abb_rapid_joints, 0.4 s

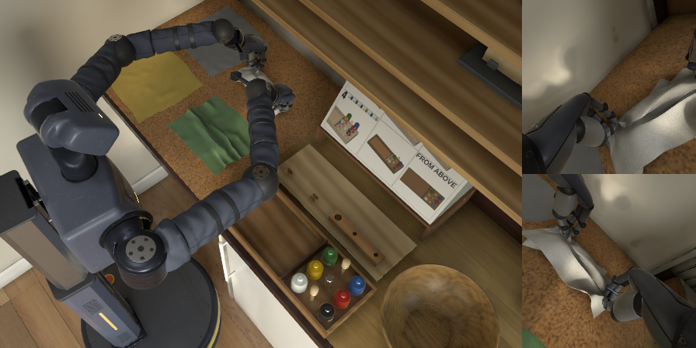R joints 83 -4 -93 57 -125 59 -126, 658 123 22, 1 1 -100, 96 29 1, 0, tips 18 46 121, 23 61 125, 8 58 125, -10 43 56, -22 41 51. L joints 67 43 -65 72 57 -59 25, 700 310 21, 0 0 -100, -100 5 0, 0, tips 16 -45 122, 26 -54 125, 2 -50 123, -10 -43 56, -22 -42 51. Torso joints 701. Base. Camera 67 -691 1332, 27 42 -87, 84 -55 0
T_ROB_R: MoveAbsJ [82.7,-3.6,-92.8,57.4,-124.9,58.9,-125.6], vmax, fine, tool0;
T_ROB_R: g_MoveTo 0.0;
T_ROB_R: Set_thumb [17.5,45.9,120.8];
T_ROB_R: Set_index [23.3,60.8,125.2];
T_ROB_R: Set_middle [7.6,58.1,124.5];
T_ROB_R: Set_ring [-10.4,42.7,56.0];
T_ROB_R: Set_little [-22.0,41.4,51.0];
T_ROB_L: MoveAbsJ [67.5,43.5,-64.6,71.7,57.1,-59.5,24.6], vmax, fine, tool0;
T_ROB_L: g_MoveTo 0.0;
T_ROB_L: Set_thumb [16.0,-45.3,121.8];
T_ROB_L: Set_index [25.9,-54.2,124.8];
T_ROB_L: Set_middle [1.9,-49.9,122.6];
T_ROB_L: Set_ring [-10.1,-42.6,56.2];
T_ROB_L: Set_little [-22.2,-41.7,51.0];
Set_torso [701.3];
Set_base [0.0,0.0,0.0];

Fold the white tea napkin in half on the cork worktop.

T_ROB_R: MoveAbsJ [82.4,0.4,-91.7,61.5,-125.1,59.9,-126.3], vmax, fine, tool0;
T_ROB_R: Set_thumb [19.6,68.9,108.4];
T_ROB_R: Set_index [20.5,44.3,118.8];
T_ROB_R: Set_middle [5.2,44.8,117.2];
T_ROB_R: Set_ring [-10.7,42.6,55.9];
T_ROB_R: Set_little [-21.4,41.6,51.6];
T_ROB_L: MoveAbsJ [67.5,41.7,-65.0,72.7,55.1,-60.4,27.5], vmax, fine, tool0;
T_ROB_L: Set_thumb [19.4,-70.9,107.6];
T_ROB_L: Set_index [20.3,-39.4,118.3];
T_ROB_L: Set_middle [4.8,-40.8,116.5];
T_ROB_L: Set_ring [-10.2,-42.7,56.0];
T_ROB_L: Set_little [-21.7,-41.3,51.3];
Set_base [0.1,0.0,0.0];
